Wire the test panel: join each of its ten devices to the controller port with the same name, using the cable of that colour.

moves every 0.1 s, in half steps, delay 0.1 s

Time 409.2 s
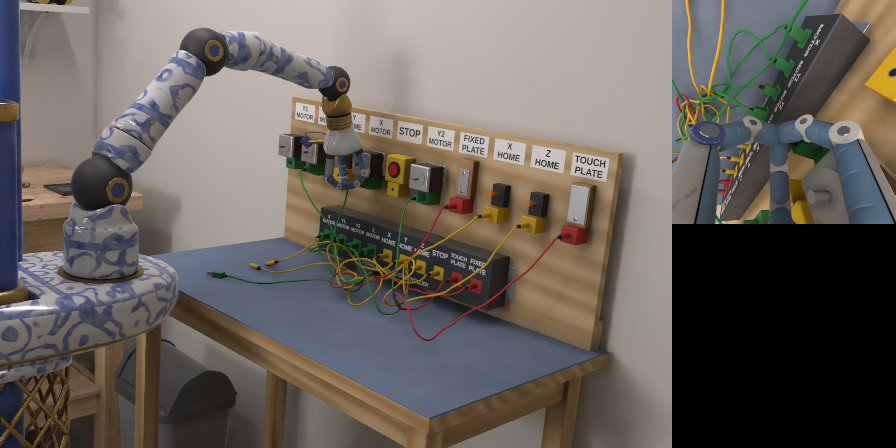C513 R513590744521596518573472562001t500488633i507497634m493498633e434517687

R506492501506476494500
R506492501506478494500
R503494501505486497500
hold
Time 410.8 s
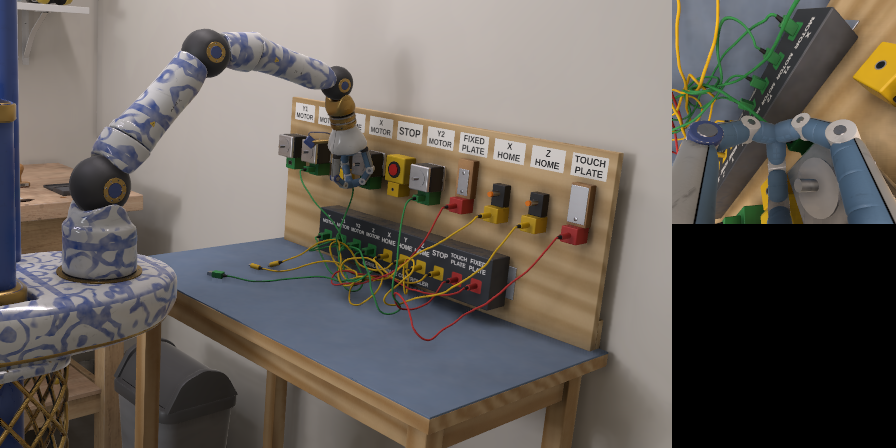C513 R517588746524594524568466565004t500486633i506494633m494495633e436518686

R527494521t500527477
R529498520m532492461
R528502523i467493461
R525504525
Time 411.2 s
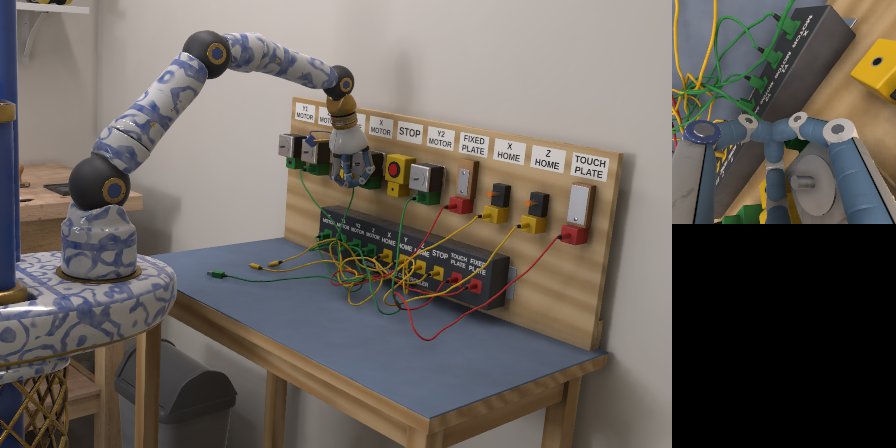C513 R517588746524594524568466565008t500484633i506491632m494493633e437518687

R515502517
R505500509
R502500503
R500498500
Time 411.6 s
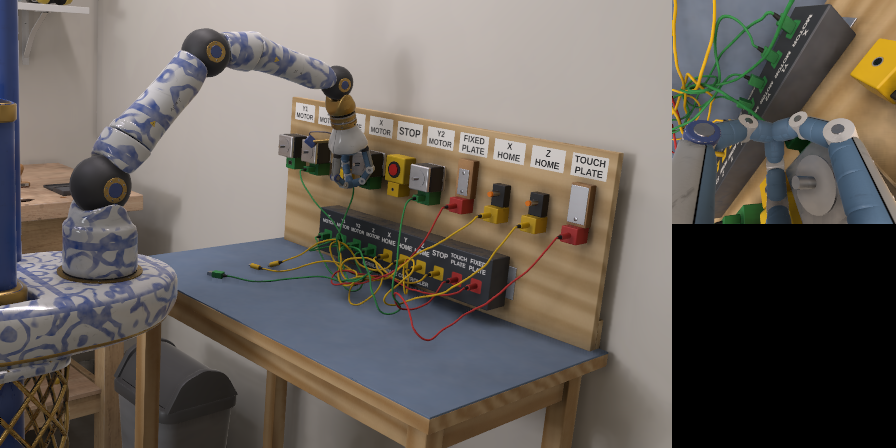C513 R517588746525594524568466565007t500485633i506492632m494493633e436517686

R501498502i466492460
Rt500527476m532490460
hold
hold
R494498499
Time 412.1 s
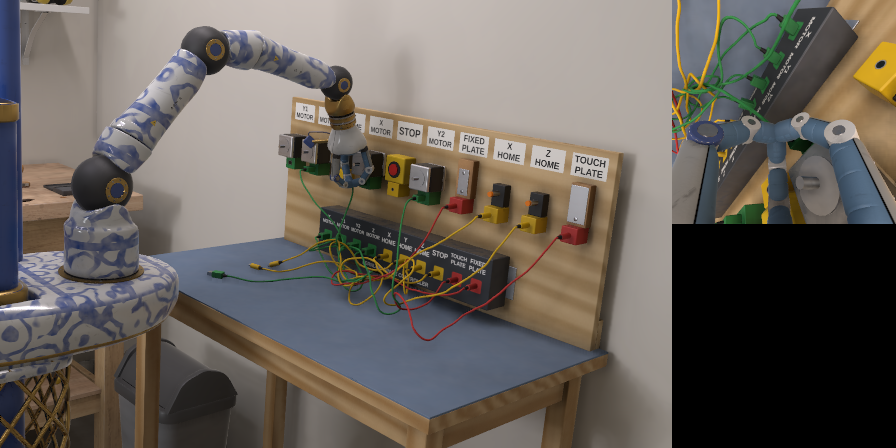C513 R516588745524594524568466565004t500487633i506494633m494495634e435516685

R488498491
R489498493t500526476
R492498495m533488459
Rt500525476
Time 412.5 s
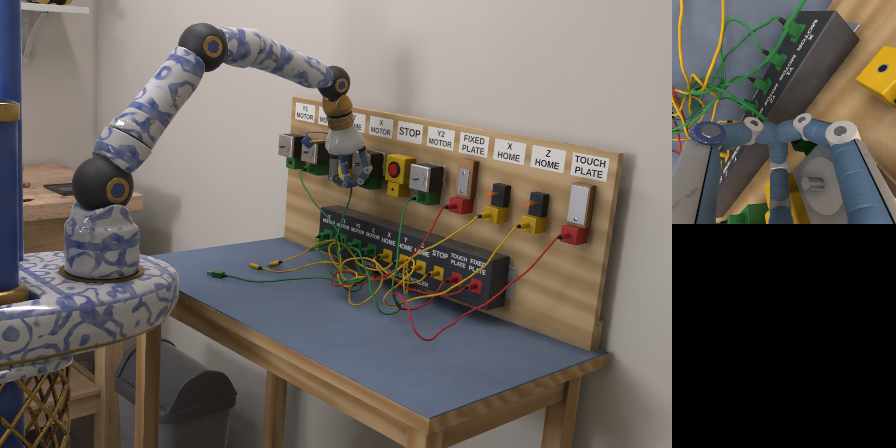C513 R515588745525594524567466565001t500489634i506496634m494497634e434515684

Rm533487458
Rt500525477i467488459m532486459
Rt500519483i474491471m525490471
Rt500505494i491501490m507499490
Rt500495499i506510498m493508498
Rt500493499i509511499m490509498
Ri510510500m491510500
Rt500497500i505506501m495506501
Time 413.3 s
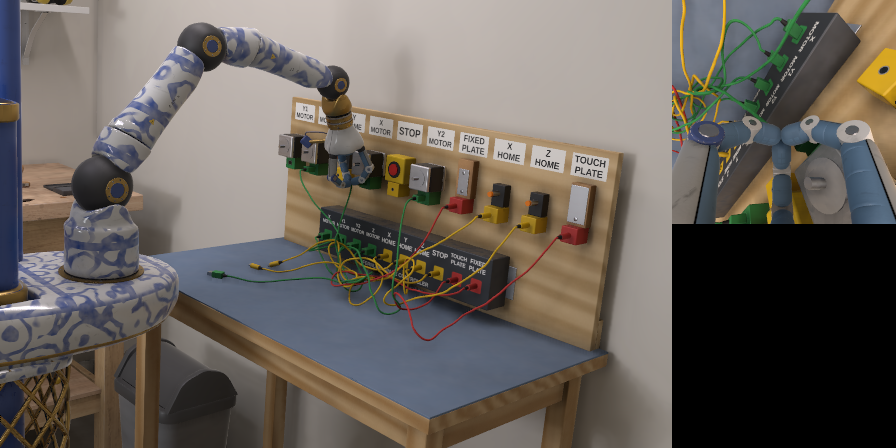C513 R514588744524594524567466565007t500486632i510503631m490504631e434514684

Ri501502501m499502501
hold
hold
hold
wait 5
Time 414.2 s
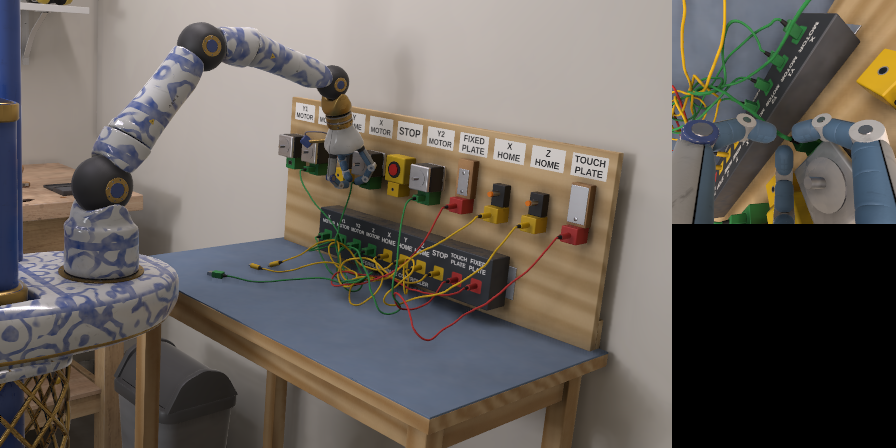C513 R514588744524594524567466565018t500483632i515508633m485509632e433514684

R489492490
R478484480
R466476467
R456474459498498501500
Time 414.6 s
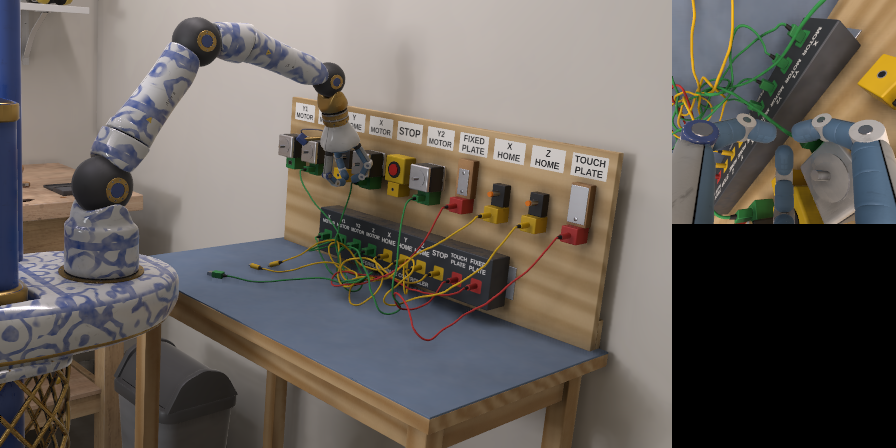C513 R512587742525594524567466565018t500483632i515508633m486509632e431512682

R449478452497488502500
R445484449495476503500
R445494452494462506500
R443504460493452507500
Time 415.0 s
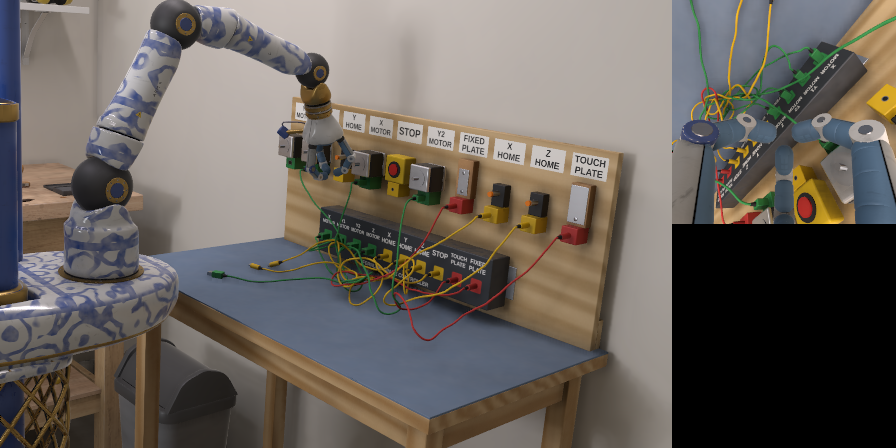C513 R500582731521595525559467574018t500483632i515508633m486509632e423504673

R440520476490444506500
R442534494489438505500
R447544509489432505500
R454550517488430503500
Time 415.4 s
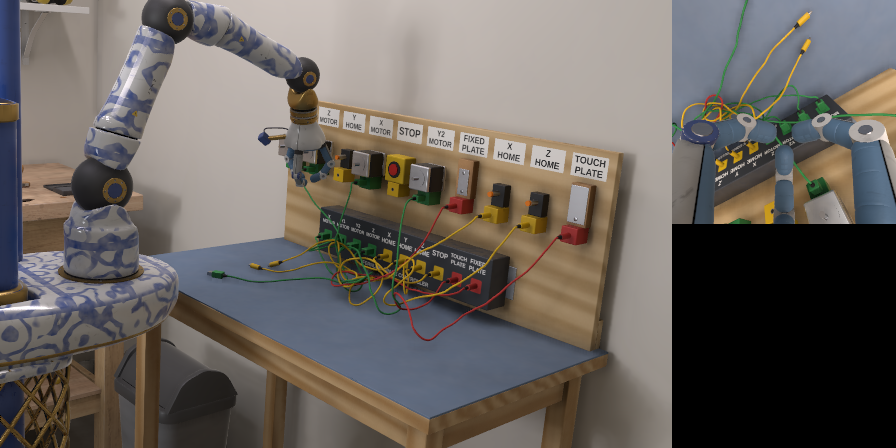C513 R487587727507597524523475594018t500483632i515508633m486509632e420502667

R459554525487428501500
R462556530487426501500
R470558535487428498500e526526543
R477560535488428496500e524528546
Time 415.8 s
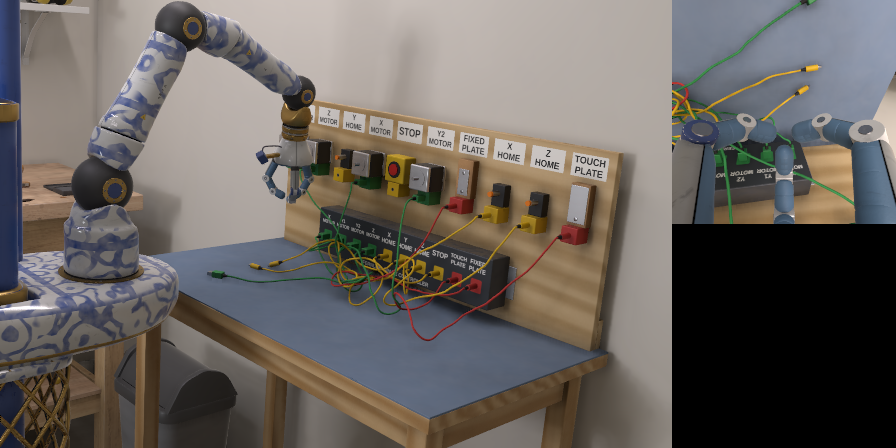C513 R478599733495599515471485594018t500483632i515508633m486509632e425505672

R486562534490430495500
R493562535491432494500
R502560534493438493500
R507556534495442491500
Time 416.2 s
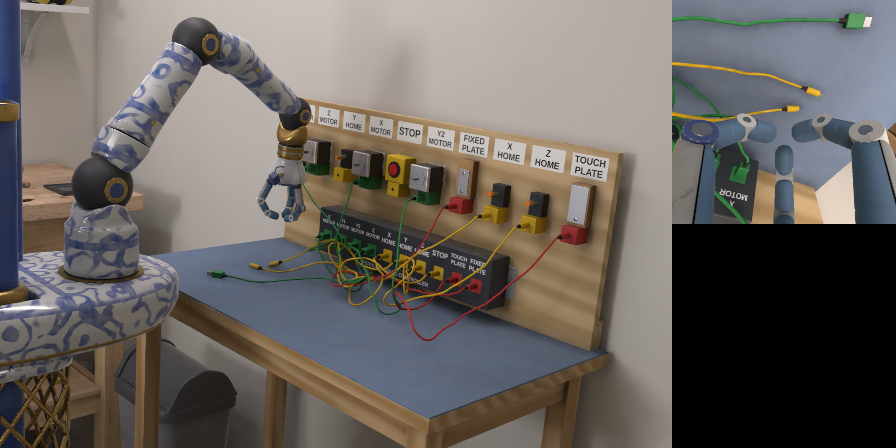C513 R476613740495600504427494568018t500483632i515508633m486509632e431512682

R512550528498450492500
R513544525498458492500
R513534520499472494500
R509526515501486497500
